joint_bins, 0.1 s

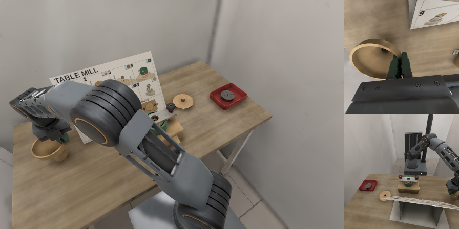R joints -35 38 77 0 64 34, 507 307 123, 1 0 -100, 1 -100 0, 6. Torso joints 488. Base. Camera 7 128 662, 56 -33 -76, -51 -86 0

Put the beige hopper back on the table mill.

133 115 140 128 129 123 1 128 128 128 128
